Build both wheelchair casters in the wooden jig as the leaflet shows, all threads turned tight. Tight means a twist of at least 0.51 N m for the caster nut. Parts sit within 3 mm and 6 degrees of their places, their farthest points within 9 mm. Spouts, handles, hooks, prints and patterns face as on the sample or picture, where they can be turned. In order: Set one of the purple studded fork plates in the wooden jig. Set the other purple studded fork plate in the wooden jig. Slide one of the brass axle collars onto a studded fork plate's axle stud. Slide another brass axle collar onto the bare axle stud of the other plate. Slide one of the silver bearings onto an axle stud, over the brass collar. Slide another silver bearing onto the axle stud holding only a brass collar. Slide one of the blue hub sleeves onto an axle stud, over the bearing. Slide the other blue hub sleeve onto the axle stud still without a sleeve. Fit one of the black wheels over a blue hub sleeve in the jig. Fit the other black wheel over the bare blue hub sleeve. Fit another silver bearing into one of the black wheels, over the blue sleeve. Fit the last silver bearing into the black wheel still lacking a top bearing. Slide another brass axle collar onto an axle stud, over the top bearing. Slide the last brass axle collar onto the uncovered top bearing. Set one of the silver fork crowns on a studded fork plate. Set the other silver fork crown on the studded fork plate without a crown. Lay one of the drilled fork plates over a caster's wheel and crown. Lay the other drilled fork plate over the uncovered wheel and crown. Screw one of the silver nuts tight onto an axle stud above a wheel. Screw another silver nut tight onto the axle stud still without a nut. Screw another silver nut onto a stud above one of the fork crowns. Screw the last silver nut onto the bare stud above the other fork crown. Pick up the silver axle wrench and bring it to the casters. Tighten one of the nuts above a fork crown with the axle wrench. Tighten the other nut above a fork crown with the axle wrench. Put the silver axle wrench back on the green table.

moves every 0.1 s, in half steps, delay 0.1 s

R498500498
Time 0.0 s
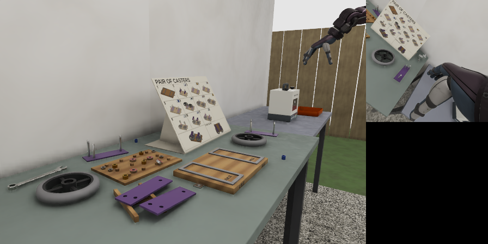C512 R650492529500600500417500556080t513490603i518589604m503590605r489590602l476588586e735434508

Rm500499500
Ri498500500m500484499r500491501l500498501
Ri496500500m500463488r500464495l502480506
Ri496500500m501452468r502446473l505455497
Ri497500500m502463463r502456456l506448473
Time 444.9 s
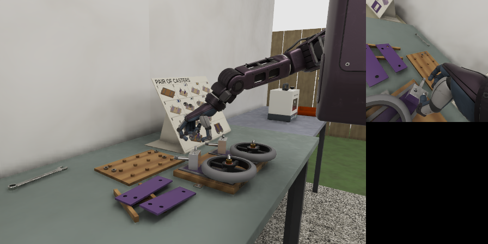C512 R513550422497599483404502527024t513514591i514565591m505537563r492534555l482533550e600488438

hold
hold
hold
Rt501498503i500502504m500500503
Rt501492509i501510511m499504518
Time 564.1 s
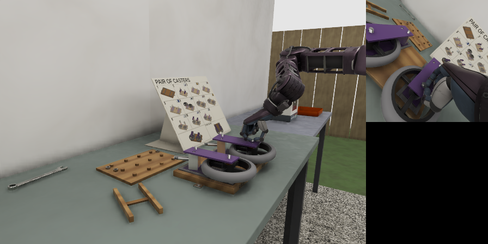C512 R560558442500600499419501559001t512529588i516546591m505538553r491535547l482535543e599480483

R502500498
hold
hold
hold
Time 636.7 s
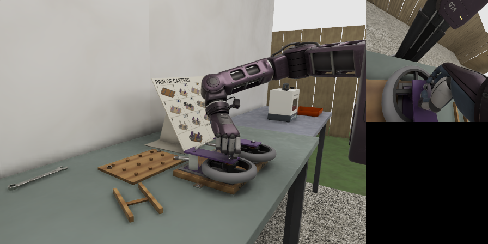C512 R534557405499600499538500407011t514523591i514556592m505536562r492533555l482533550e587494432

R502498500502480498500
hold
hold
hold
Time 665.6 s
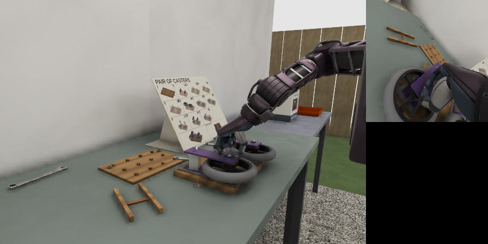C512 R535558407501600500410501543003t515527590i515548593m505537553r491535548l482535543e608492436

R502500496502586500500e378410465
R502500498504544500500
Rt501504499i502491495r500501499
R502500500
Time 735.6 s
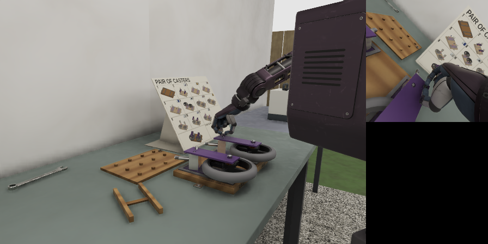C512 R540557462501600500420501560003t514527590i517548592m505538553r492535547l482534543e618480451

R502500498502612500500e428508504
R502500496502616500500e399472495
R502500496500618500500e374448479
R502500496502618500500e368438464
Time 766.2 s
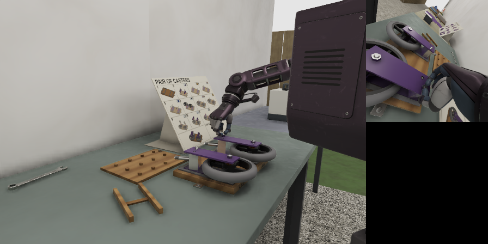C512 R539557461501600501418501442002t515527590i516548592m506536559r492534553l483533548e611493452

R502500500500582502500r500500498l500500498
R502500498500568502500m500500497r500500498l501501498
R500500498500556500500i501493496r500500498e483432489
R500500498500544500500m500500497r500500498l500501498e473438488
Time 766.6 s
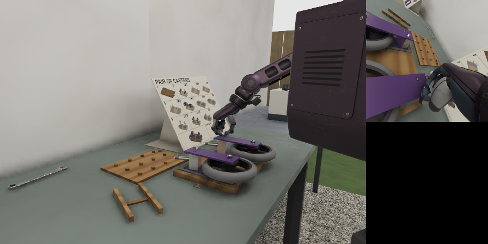C512 R539557461501600501400501499002t515527590i515548592m506536555r492534550l483533545e616478450

R500500498500534500500e463442487
R502500498500528500500e469456489
R501502494498532500500m500501499r500501499l500501499
R501502494498544500500e545554512
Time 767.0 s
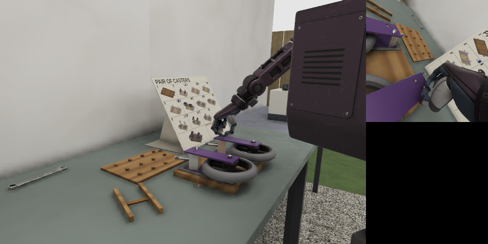C512 R539557461501600501402501518002t514527590i515548592m506536554r492534549l482534544e611470449

R502502498500560500500e558588517
R504500502502574500500
R504500502502588500500m500501500r500501499
R502500500502602502500
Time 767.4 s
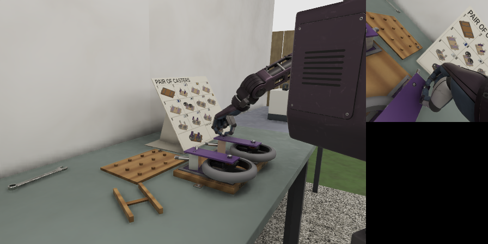C512 R540557461501600500419501559003t514528590i515549592m506537553r492535548l482535543e619482451

R502500498500610502500e436514506
R502500496500616500500e399474497
R501500494500618498500e374446483
R501500494502618498500e367438468
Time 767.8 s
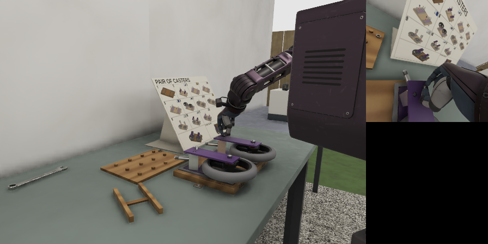C512 R540557461500600500483500599003t514527590i515549592m506538553r492535547l482535543e607484452

R502500496502594498500e397452467
R502498496502550500500
hold
hold
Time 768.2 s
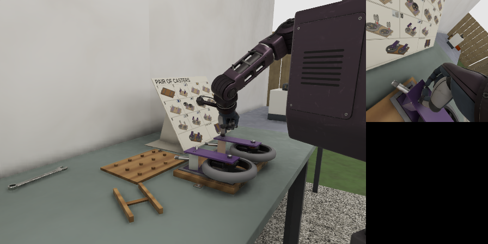C512 R540557461500600501535499594003t515527590i515548592m506538553r492535547l482535543e587475447

R502500496500500498500
R500500496t500504498i501494497
Rt500501499i500498499e494494497
R500498498t500499500i500501500
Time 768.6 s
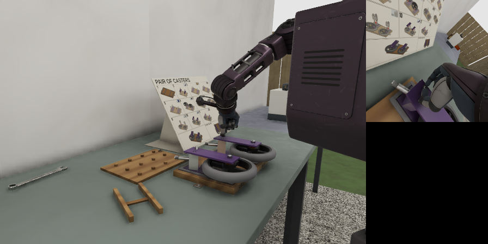C512 R540557461500600501535499594003t515527590i515548592m506538553r492535547l482535543e587475446

Rt500497500i500503500e496492496
R500498498500492500500t499494500i499506500
R500498498500454500500t500496500i499507500m500499504r500500501l500500501
R498498500500412500500m500500505r500499505l500498505e555480509
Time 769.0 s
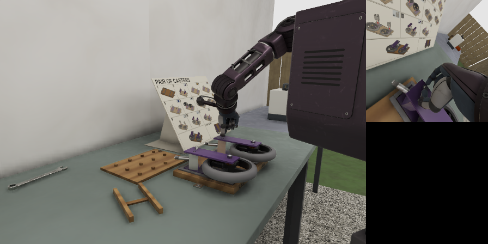C512 R540557461500600500530499595009t514523590i515552592m506538553r492535547l482535543e586474446

R498498500500390500500m500500505r500500504e590502520
R498500498498386500500t500501500m500500505r500499503l500499502e619538527
R498500498498386500500r500500502l500500501e631564524
R498500500500388500500m499499504l501500501e607548510
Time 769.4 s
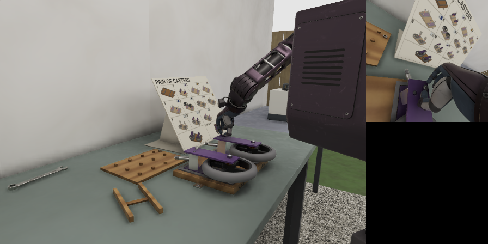C512 R540557461501600499456501590011t515523590i514556592m506537559r492535552l482533547e603475450

R498498500502400502500r500500502l501499502e570522500
R496498498500412502500l500500501e544512498
R496498498500428500500r500500502l500500501e522504498
R496500500500438500500l500500501e508504499
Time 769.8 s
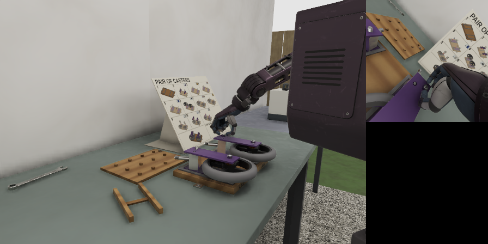C512 R540557461501600500409501541010t515523590i514556592m505537562r492534554l482533549e619481451

R498500500500446500500e506514501
R498498498500450500500r500499501
R498500496500450500500
R498500496500446500500
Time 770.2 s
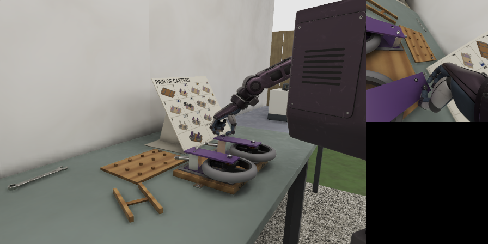C512 R539557461501600501400501505010t515523590i514556592m505537562r492534555l482532550e621483451

R498500496500438500500
R498500496500428500500
R497500494500412500500
R497500494500398500500e430530504
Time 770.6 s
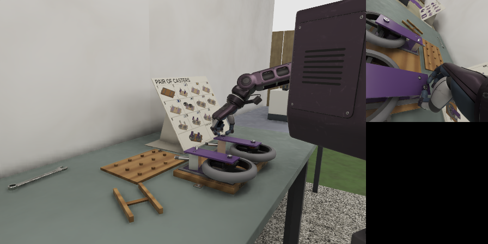C512 R539558461501600500409501459010t515523590i514556592m505537562r492534556l482532550e619494452

R499500494500388500500
R499498494500392500500e399498497
R499498494500428500500
hold
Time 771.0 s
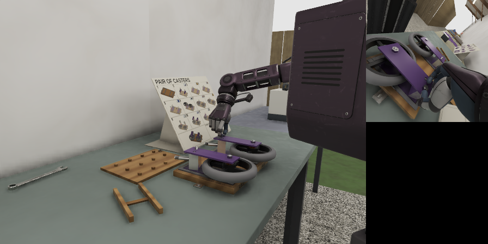C512 R539558460500600500459500409010t515523590i514556592m505537562r492534556l482532550e603499452

hold
hold
hold
Rt500504500i501495500e496492500
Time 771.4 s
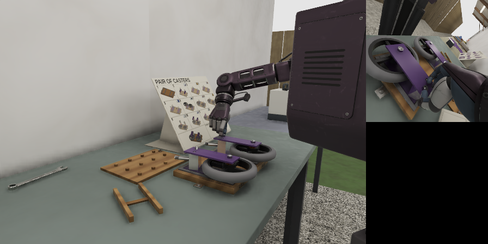C512 R539557460500600500465500406010t515523590i514556592m505537562r492534556l482532550e600498452

R500498500502500498500
R500500500t500504500i501495500e492490501
Ri500495500e492490501
R500500498500500500500i500495500
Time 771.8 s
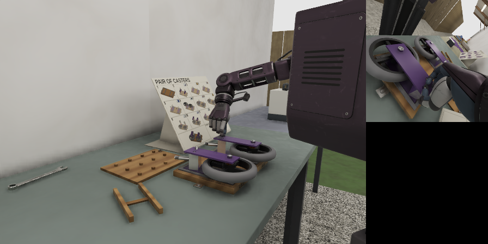C512 R539558461501600501465501406004t515527590i515551592m505537562r492534556l482532550e599496452

Rt500497500i500495500
Rt500499499i500498498
R500500498500508500500t500502499i501496497m500500498r500500498l500501499
R498500500500546500500t500506498i501494496m501500497r500500497l501500498
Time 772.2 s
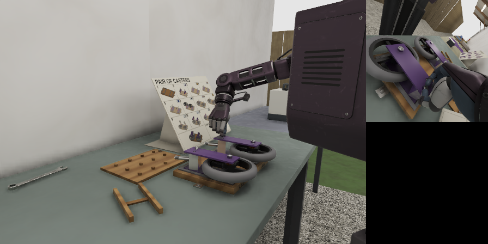C512 R539558460501600501464501407004t514526590i515549592m505536562r492534556l482532550e599495452

R498500500502586500500
R500498502502608502500t500506498i501493497m500500497r500500497l501500498
R500498502500608502500t501506498m500500497l500500498e578460497
R500498500500598502500r500500498
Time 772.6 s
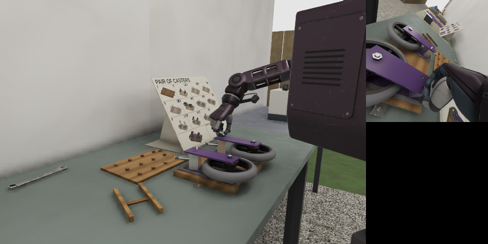C512 R539558461501600501418502443002t514528590i515549592m505537559r492534552l483533547e611493452

R500500500500582502500t501505498i502492496m500500497r500500498l500500498
R500500500500568502500
R500500500500556500500m500500497r500500498l500501498e483434489
R500500498500542500500e475444490
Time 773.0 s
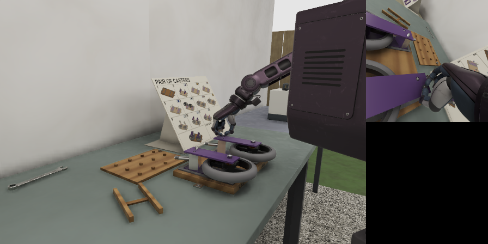C512 R539558462501600501400501495002t515527590i516549592m505537555r492533550l482533545e617481451

R500500498500532500500e465444487
R502500498500530500500m500501499r499501499l500501499e465452487
R501502494498534498500e504498500
R501502494498544500500
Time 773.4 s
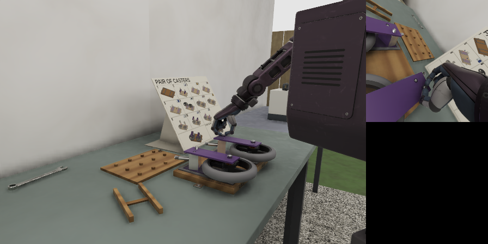C512 R539558461501600501402501519003t514527590i517549592m505537553r492534549l482534544e611470448

R502502500500560500500e558584517
R504500502502574500500r500501499l500501499
R504500502502586500500
R502500500502600502500
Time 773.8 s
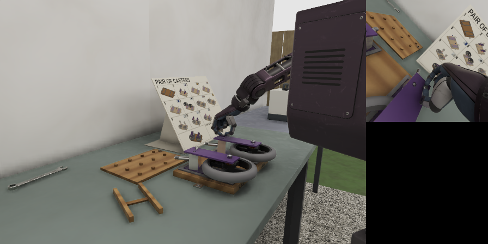C512 R540558461501600500424501564004t513527590i517549592m505538553r492535548l482535543e618484451

R502500498502614502500e434516506
R502500496502616500500e399476497
R501502494502618498500t504507497i500494497r500501499e374448483
R501502494502618498500e369438468
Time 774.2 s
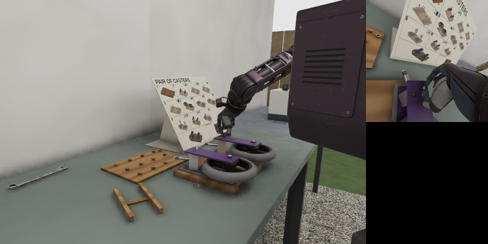C512 R540558461500600500493500600003t513526590i517548591m505538553r492535547l482535543e600481451

R502500496502594498500e397454467
R500500496502550498500
R500500498
hold
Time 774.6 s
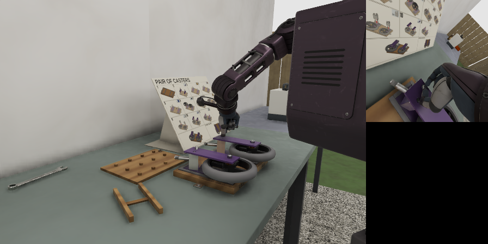C512 R541558461500600501535499594003t514526590i516547591m505538553r492536547l482535543e587475446

hold
Rt502506498i500497499e496492496
R496498500t501502499i500499499
Rt500499500i500501500
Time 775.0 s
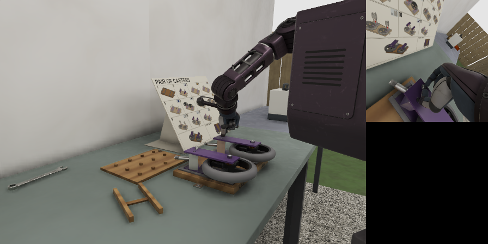C512 R541558461501600501535499594003t514526590i516547591m505538553r492536547l482535543e586474446

R496498500498494500500t500496500i500503500e502490498
R496498500498454500500t500494500i499506500e526484504
R498500500498412498500t500495500i499508500m500499504r500499503l500499503
R500500498498390498500t501500500m500500505e597514525
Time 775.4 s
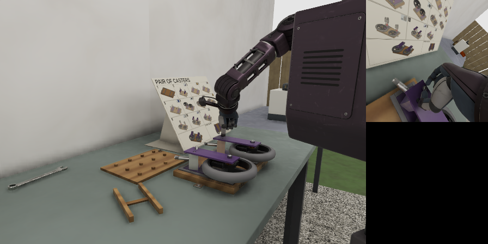C512 R540557461500600500514499599010t513522591i515551591m505537553r492536547l482535543e588472446

R498500498498386500500m500500505r500498506l501498505e625548531
R498500498500384500500m500500505r500499503l500499502e627558523
R498500500500388500500m500499504l501498503e601540509
R496498500500398500500r500500502l500499502e568520500
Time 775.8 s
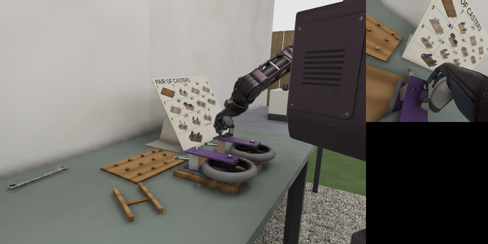C512 R540558461502600500438501579011t514522591i515556591m505537560r492534552l482533547e609478451

R496498500500412500500m500500502r500499502e544510498
R496498498498428502500r500500502l500500501e522504498
R496498498498440502500r500500502l500500501e512502499
R498498500500446500500e508514501
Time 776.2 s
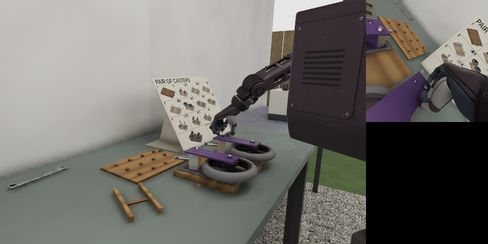C512 R539558461501600500405501531011t515523590i515556591m505536562r492533554l482532549e619481451

R498498500502450500500
R498500496500450500500
R498502496500446500500
R498500496500438500500
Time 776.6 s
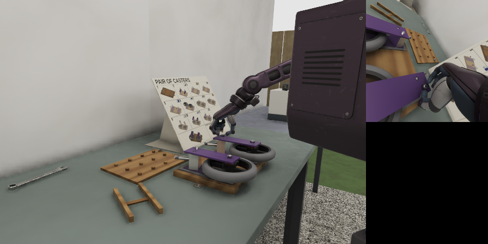C512 R539558462501600501400501496011t515523590i515556591m505537562r492534555l482532550e620485451

R498500496500428500500
R497500494500412500500e458548504
R497500494500398500500e430534504
R497500494500390500500e404516503
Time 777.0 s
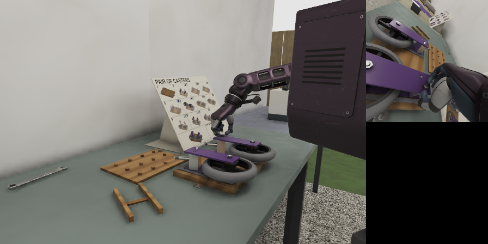C512 R539558461501600501418501443011t515523590i515556591m505537562r492534555l482532550e617497452

R497500494500394498500e399500495
R497496494500428498500
R500498496
hold
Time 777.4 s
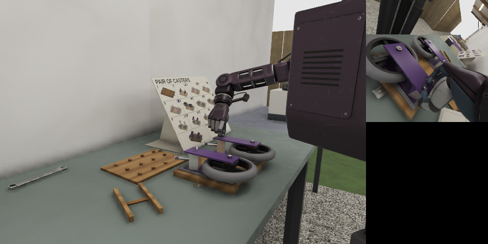C512 R538558461501600500464500407011t515523590i515556591m505537562r492534555l482532550e599498452

hold
hold
R498498498500500502500t500505500i500495500e500488500
R498496496
